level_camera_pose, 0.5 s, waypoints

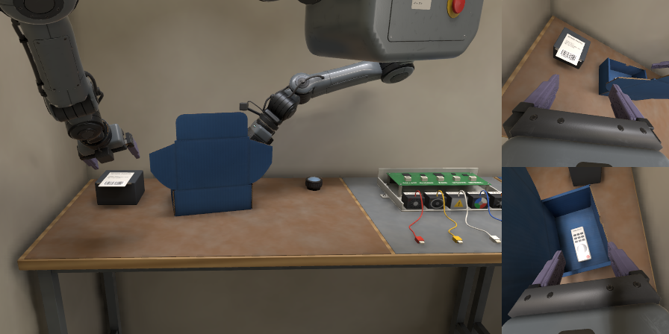R -35 387 1190, -64 76 -9, -13 0 99, 80. L -336 320 977, 1 64 77, 96 -23 17, 94. Base. Camera 522, 0 33 94, 100 -1 0
R491597547436576491487500599080 L416580494501564577596477517094 B500500500

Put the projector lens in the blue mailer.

R526601558435571529543503590080
